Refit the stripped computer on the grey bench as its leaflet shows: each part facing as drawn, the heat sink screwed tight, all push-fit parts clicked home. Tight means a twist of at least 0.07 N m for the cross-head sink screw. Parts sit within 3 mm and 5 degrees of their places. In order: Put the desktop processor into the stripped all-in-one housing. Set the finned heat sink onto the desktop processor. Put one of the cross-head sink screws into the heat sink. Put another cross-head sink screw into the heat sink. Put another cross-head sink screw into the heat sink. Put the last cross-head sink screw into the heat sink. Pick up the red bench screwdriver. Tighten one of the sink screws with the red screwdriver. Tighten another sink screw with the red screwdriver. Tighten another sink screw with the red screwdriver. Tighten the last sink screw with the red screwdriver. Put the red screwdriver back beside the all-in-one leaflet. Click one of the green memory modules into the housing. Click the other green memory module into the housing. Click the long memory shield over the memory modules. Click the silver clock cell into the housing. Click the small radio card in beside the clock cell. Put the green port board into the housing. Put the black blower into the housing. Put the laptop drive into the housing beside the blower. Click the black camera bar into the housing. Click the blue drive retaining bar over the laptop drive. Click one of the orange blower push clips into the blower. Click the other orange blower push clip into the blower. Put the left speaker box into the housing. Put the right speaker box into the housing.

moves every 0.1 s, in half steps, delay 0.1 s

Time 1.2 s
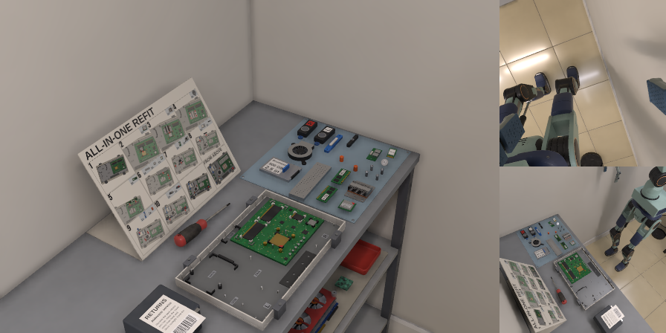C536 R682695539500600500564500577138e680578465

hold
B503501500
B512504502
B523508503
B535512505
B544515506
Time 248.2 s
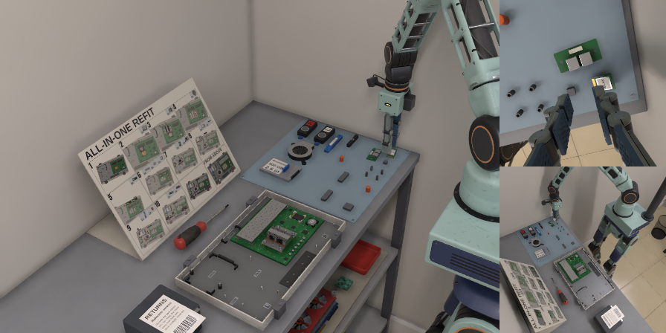C536 R587751612501600500557500582028e595610562

hold
R500496500493476488503
R500490500486450475500
R500488500486440468500
R503488500490442467500
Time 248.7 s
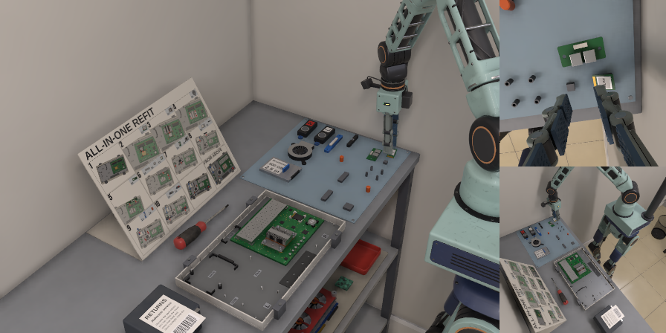C536 R587750613512599496536500593031e588613562

R504488502495442466500
R502488503497442467500
R505490506500440467500
R504492509505442466500e424508460
R504496509510442467500
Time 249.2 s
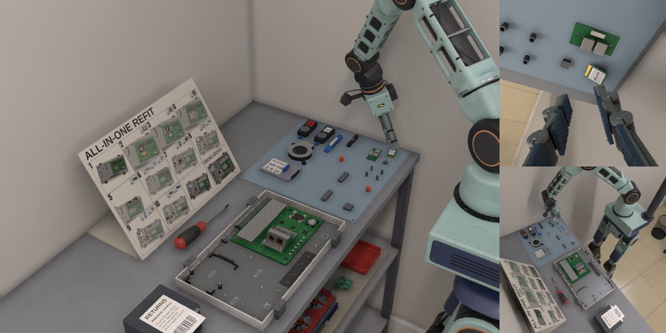C536 R588747614542591508480501598031e571615555

R503500510513442467500
R504506509517440469500
R502510509519444473500
R498508504517454479500
R498504501515464486500e408566412
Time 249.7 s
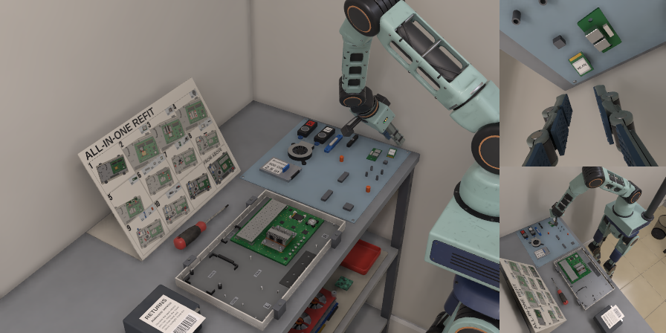C536 R589748616551573545433501574031e545625536

R501506502513470487500
R500508500512472489500
R497514500511476492500
R497520500511482494500
R497516502508488497500
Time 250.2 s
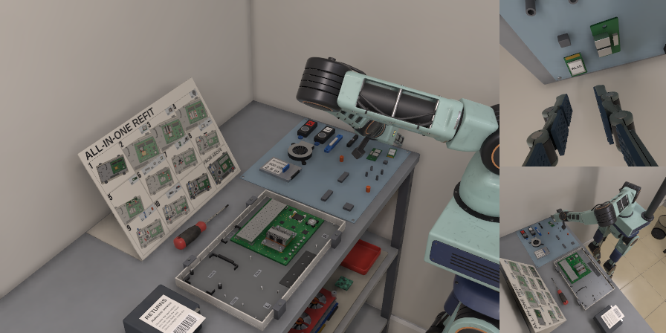C536 R589751616543563564416501555031e523662506

hold
hold
R503502500
hold
R500502500500500500497
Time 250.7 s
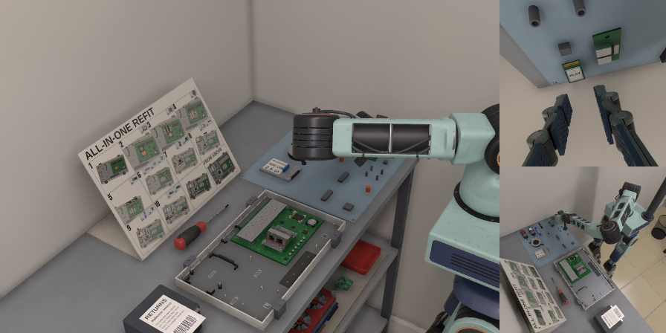C536 R589753617541561567414501552031e522669503

R502514499
R503530498
R503536498500502500500
R502530499
R502518499
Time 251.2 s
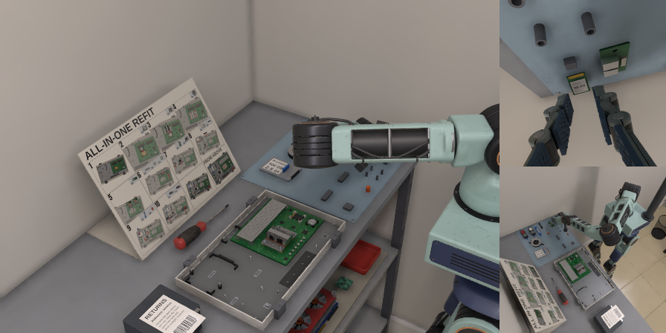C536 R590759616542561567415501552028e523674503

R500506500
hold
hold
R500500500500500500479
hold
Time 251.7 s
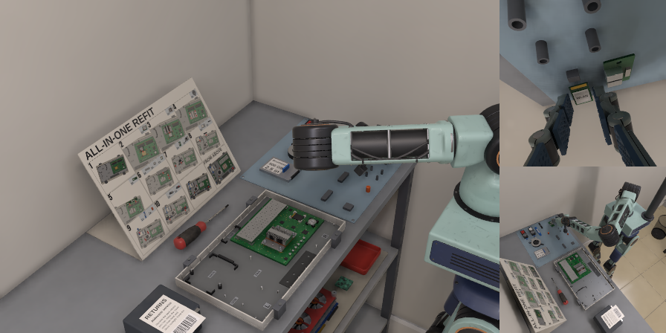C536 R590760616542561567415501553028e523675503

hold
hold
R500496500
R500472500
R499446498498502501500
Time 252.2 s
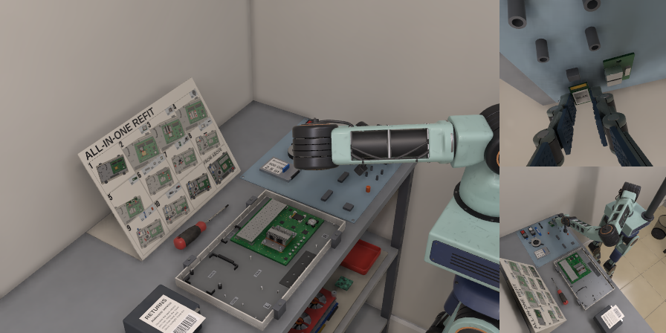C536 R590758616542561567415501552021e522673503

R496450491496510501500
R488468484494518502500
R481474485495520504500e564320600
R476472485496520505500
R473478475495524506500
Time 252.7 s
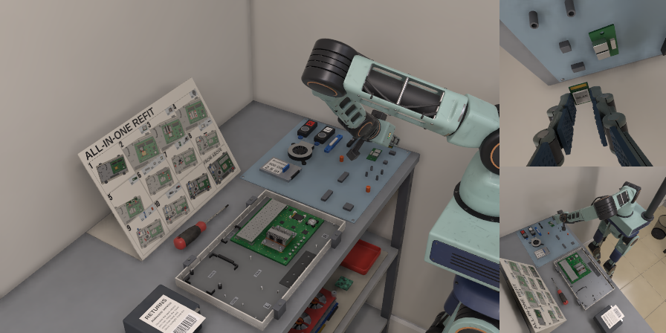C536 R586748612549565558423501564021e533633521

R454488457492532509500
R437498440488542511500
R425502429488548511500
R423504425488550514500
R424506427491548514500
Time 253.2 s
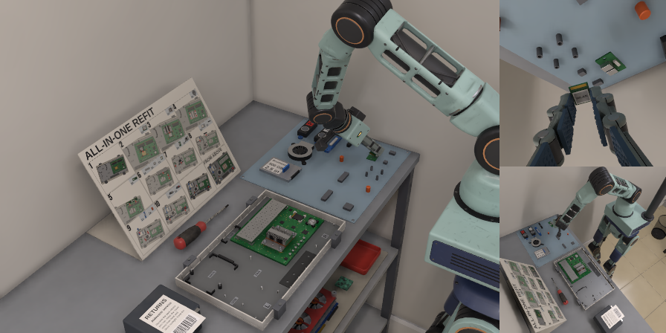C536 R569746597559574532452500588021e546619532

R425506429492548516500
R423506428495548516500
R423504428496548518500
R423504428498548517500e494506499
R424506430498548517500e492506496
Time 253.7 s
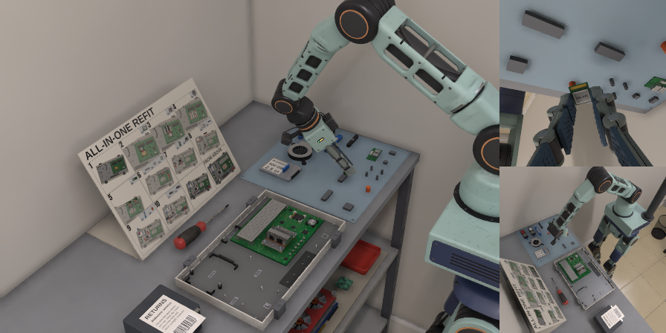C536 R548746577555584503494500600021e547620534

R424506430499548516500
R421504429502550516500
R421504429503550518500
R425506431505548516500
R429512436507544515500
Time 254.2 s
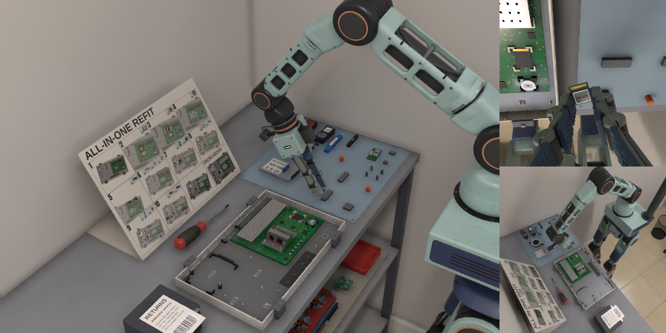C536 R527746558539591484538500592021e546619531

R438520444507540512500
R462532466503526508500
R483538485501514504500
R495526496
hold
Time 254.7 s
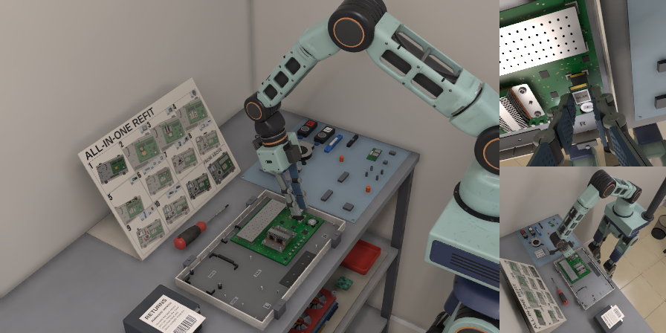C536 R518753550529593479557500582021e543622529

hold
hold
R501502502502498503500
R502504503505498506500
R501510502
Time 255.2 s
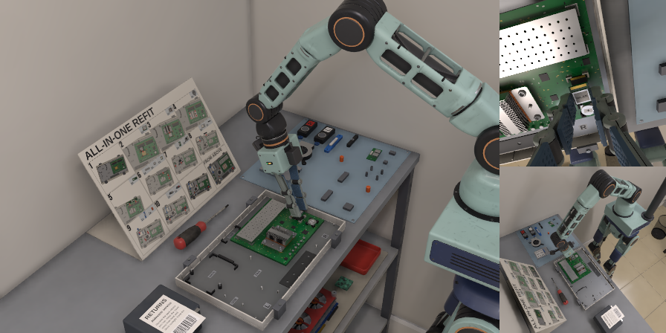C536 R518754550527595482556500583021e544620529

R501516502
R500518500
R500514500
hold
hold
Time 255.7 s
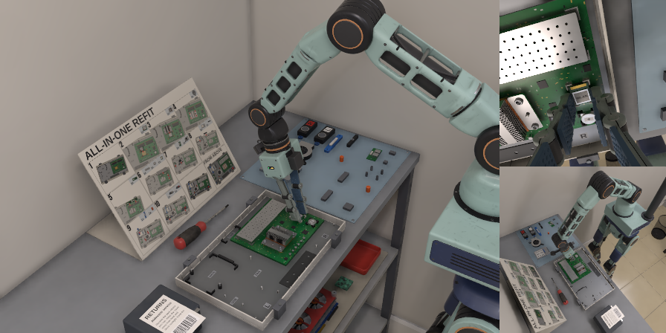C536 R518757550526595482556500583021e543622529

R501508502
R501512502
R501514502
R503516500
hold
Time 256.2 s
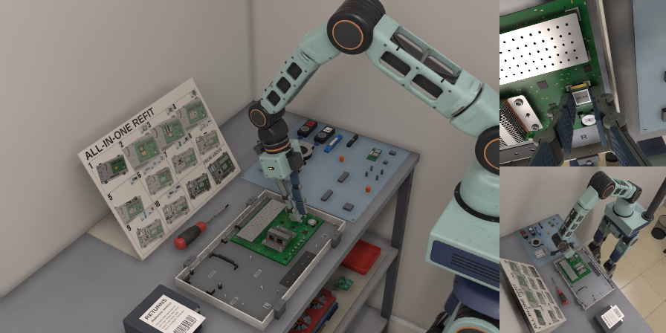C536 R518757550526595482556500583021e542623530

hold
R501512502
R501506502
R503500500
R503496500
hold
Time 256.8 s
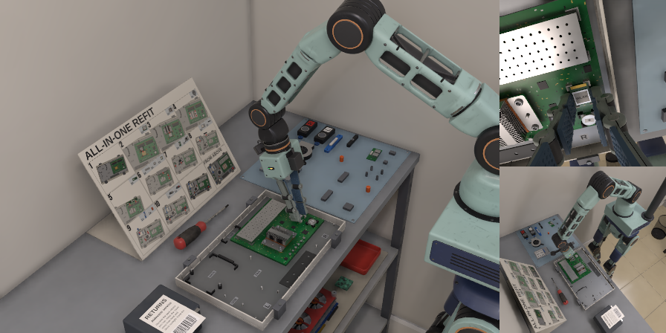C536 R518757550526595482556500583021e543622529

hold
R501496502502500499510
hold
hold
R500500500
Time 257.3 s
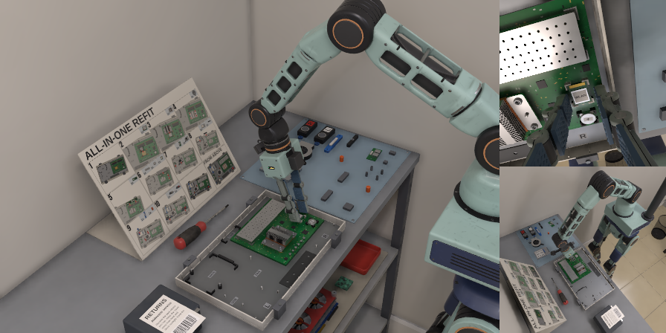C536 R518757550526595483556500583031e543622529

R501484502
R506454505499500498500
R521444524498500497500
R543460550495498494500
R562478571493498490500
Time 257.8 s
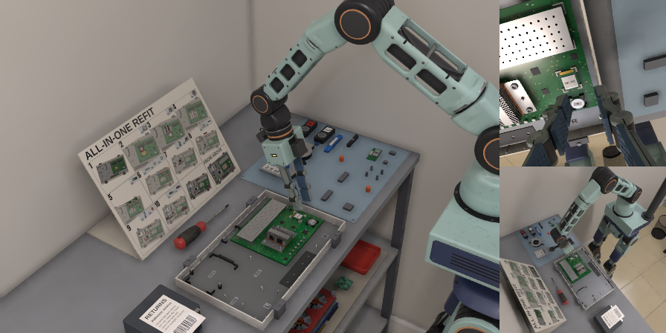C536 R523747556529594481556500583031e547617531

R567492577492498489500
R569500578492498489500
R569502578494498489500
R571500579494498489500
R571500579494496489500
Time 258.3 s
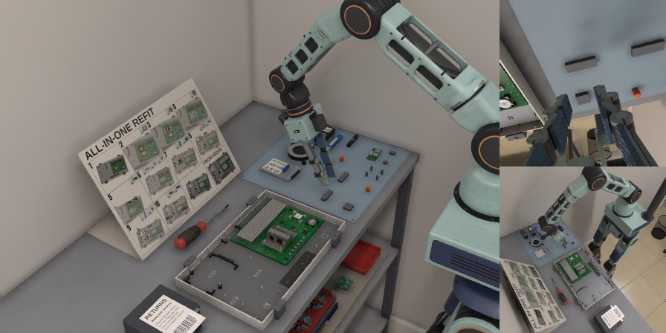C536 R542746577538589475554500584031e552622544

R568500579494496489500
R571500579494498489500
R569500578494498489500
R569502578494498489500
R568502579496498491500
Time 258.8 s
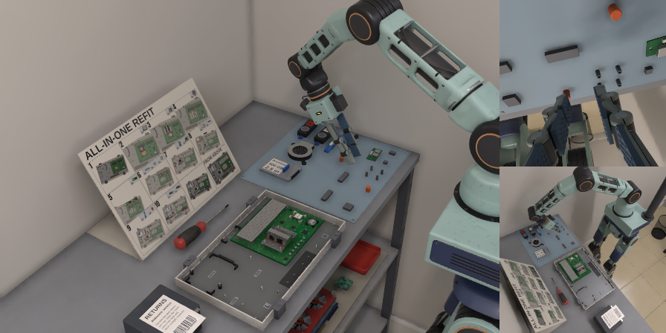C536 R561746599547583470552501585031e558633558

R571500579496496491500
R568502576494496489500
R563508573494498489500
R550522555497498492500
R527536529499498496500
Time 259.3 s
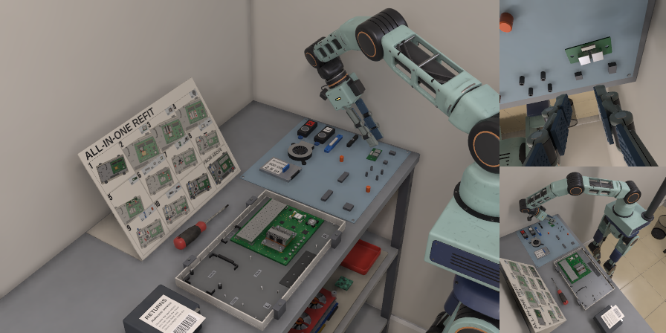C536 R578748619554577467551501586031e566650570

R510534510
R500518503
hold
R500500500
hold
